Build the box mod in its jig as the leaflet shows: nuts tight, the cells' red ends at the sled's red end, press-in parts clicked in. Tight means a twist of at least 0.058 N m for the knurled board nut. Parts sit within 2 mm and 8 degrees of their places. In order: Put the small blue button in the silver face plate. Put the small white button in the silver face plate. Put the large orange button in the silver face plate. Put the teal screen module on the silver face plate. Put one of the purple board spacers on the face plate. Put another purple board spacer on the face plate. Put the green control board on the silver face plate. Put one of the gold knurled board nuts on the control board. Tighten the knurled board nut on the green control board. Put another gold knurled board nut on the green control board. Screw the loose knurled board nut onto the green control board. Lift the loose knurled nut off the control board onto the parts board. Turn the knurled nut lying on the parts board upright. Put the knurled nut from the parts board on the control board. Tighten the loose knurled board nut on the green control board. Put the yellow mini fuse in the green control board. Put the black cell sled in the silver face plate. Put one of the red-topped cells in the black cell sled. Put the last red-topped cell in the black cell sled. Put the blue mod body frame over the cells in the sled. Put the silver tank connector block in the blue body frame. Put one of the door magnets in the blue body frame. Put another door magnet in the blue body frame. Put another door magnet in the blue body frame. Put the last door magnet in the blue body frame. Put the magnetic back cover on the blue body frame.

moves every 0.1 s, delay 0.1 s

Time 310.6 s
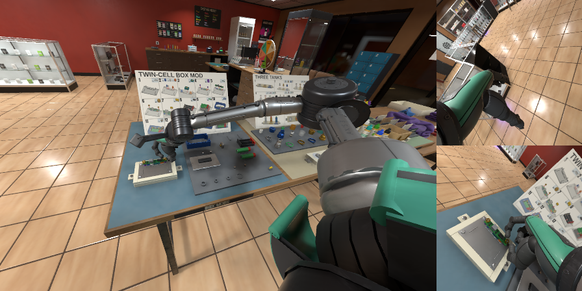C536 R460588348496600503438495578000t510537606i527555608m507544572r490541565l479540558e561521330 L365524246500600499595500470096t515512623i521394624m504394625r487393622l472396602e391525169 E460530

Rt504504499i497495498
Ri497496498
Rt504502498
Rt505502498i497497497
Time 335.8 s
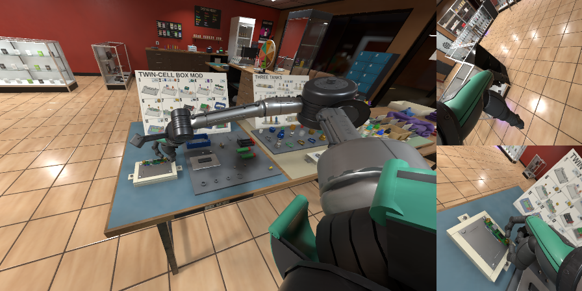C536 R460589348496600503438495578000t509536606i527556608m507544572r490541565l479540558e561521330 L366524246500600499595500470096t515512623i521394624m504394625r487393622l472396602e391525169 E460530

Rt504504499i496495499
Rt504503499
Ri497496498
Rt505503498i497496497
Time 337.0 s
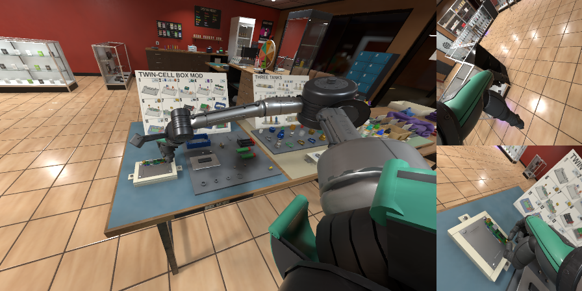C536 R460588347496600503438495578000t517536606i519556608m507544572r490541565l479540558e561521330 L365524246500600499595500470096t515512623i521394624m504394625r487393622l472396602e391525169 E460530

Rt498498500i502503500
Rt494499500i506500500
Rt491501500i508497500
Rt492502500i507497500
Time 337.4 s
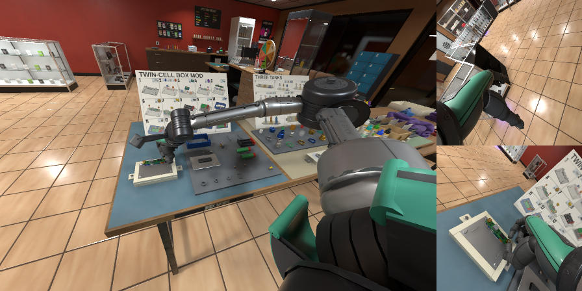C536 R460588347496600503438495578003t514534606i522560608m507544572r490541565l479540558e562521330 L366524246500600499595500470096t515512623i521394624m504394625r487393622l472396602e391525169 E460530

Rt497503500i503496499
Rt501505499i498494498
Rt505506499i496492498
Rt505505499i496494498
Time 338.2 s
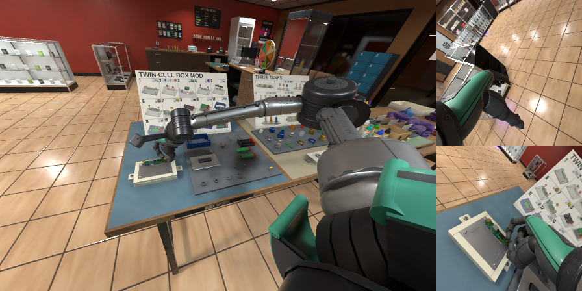C536 R460588347496600503438494578000t511538606i524554608m507544572r490541565l479540558e561521330 L366524246500600499595500470096t515512623i521394624m504394625r487393622l472396602e391525169 E460530

Ri497496498
Rt506503498i497496498
Rt506504498
Ri499496498
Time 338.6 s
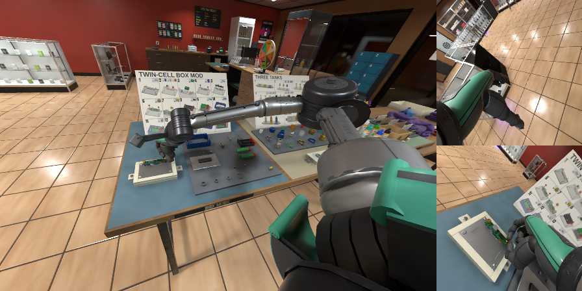C536 R460588347496600503438494578000t515536606i520555608m507544572r490541565l479540558e562521330 L366524246500600499595500470096t515512623i521394624m504394625r487393622l472396602e391525169 E460530

Rt503500499i499501499
Rt502498499i499504499
Rt502497499i499505499
Rt499497500i501504500
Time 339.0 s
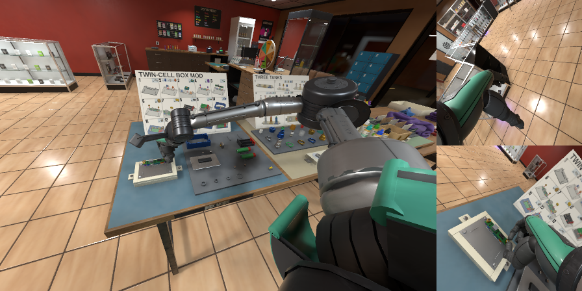C536 R460588347496600503438495578000t518536606i519557608m507544572r490541565l479540558e561521330 L365524246500600499595500470096t515512623i521394624m504394625r487393622l472396602e391525169 E460530

Rt495499500i504501500
Rt492501500i508498500
Rt491502500i508496500
Rt495502500i505496500
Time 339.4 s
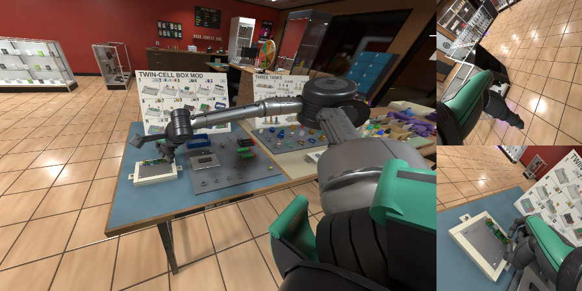C536 R460588347496600503438495578003t512534605i524559608m507544572r490541565l479540558e561521330 L366524246500600499595500470096t515512623i521394624m504394625r487393622l472396602e391525169 E460530

Rt500504500i500495500
Rt503506499i496494498
Rt504507499i495493498
Rt504504500i497496499
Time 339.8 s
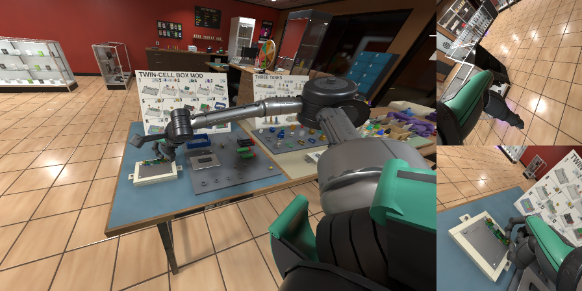C536 R460588347496600503438494578000t510538605i525554607m507544572r490541565l479540558e561521330 L366524246500600499595500470096t515512623i521394624m504394625r487393622l472396602e391525169 E460530

Rt504503499
Rt505503498i497496497
Rt506503498
Ri497496497
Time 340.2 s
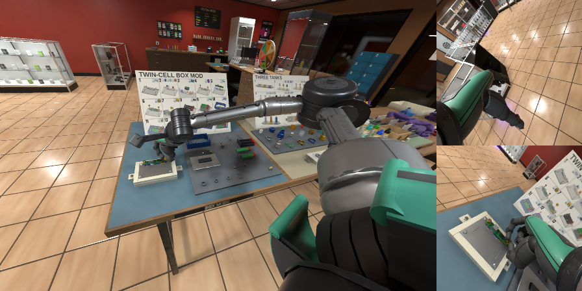C536 R460588347495600504438494578000t512537606i523555609m507544572r490541565l479540558e561521330 L366524246500600499595500470096t515512623i521394624m504394625r487393622l472396602e391525169 E460530

Rt505504497i497496497
Rt505504497
hold
hold
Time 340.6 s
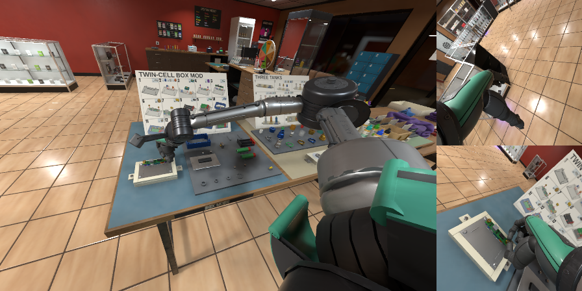C536 R460588347496600504438494578000t516536606i520555608m507544572r490541565l479540558e561521330 L365524246500600499595500470096t515512623i521394624m504394625r487393622l472396602e391525169 E460530

Rt502499500i499502500
Rt502498500i499505500
Rt501497500
Rt497498500i503503500
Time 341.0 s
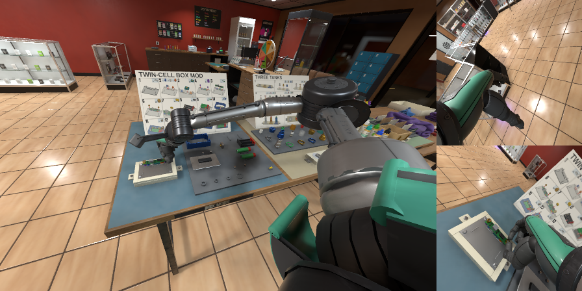C536 R460588347496600503438495578002t518535606i519558608m507544572r490541565l479540558e561521330 L365524246500600499595500470096t515512623i521394624m504394625r487393622l472396602e391525169 E460530

Rt493500500i507499500
Rt490501500i508497500
Rt493502500i506496500
Rt497503499i501495499
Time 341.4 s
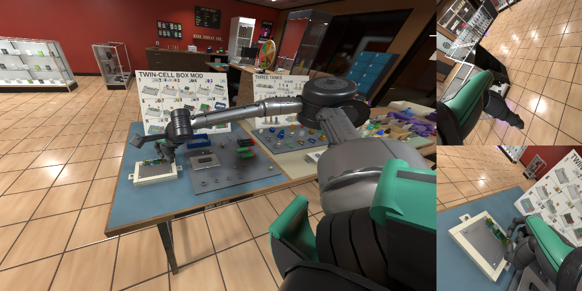C536 R460588347496600503438495578003t512534606i525559608m507544572r490541565l479540558e561521330 L366524246500600499595500470096t515512623i521394624m504394625r487393622l472396602e391525169 E460530

Rt502506499i497494498
Rt505507499i495492498
Rt505504500
Ri497496499
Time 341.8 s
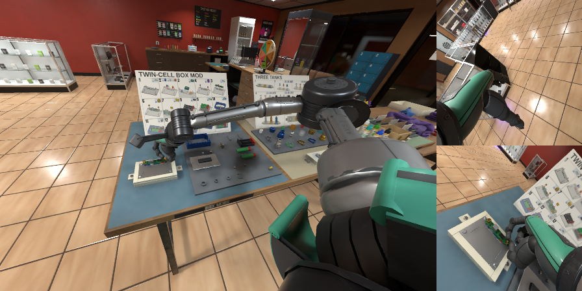C536 R460588347496600503438495578000t510539605i525554607m507544572r490541565l479540558e561521330 L365524246500600499595500470096t515512623i521394624m504394625r487393622l472396602e391525169 E460530

Rt505502499
Rt505502498
Rt506503498i498496497
Rt506503498i497497497
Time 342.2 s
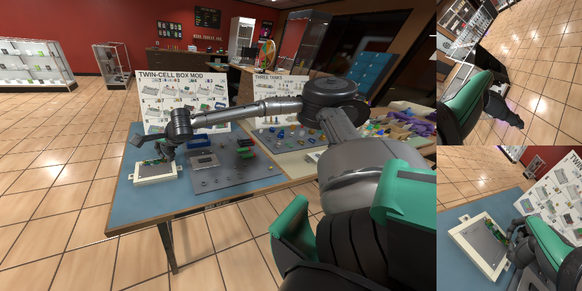C536 R460588347495600504438494578000t511538606i523554609m507544572r490541565l479540558e561521330 L366524246500600499595500470096t515512623i521394624m504394625r487393622l472396602e391525169 E460530

Rt507503498
hold
Ri499496498
Rt502499500i499500500
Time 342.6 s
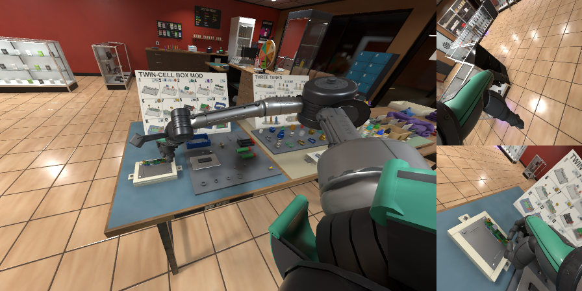C536 R460588347496600504438494578000t516537606i520556608m507544572r490541565l479540558e561521330 L366524246500600499595500470096t515512623i521394624m504394625r487393622l472396602e391525169 E460530

Rt502498499i499504500
Rt501497500i499505500
Rt498497500i501504500
Rt494499500i505501500
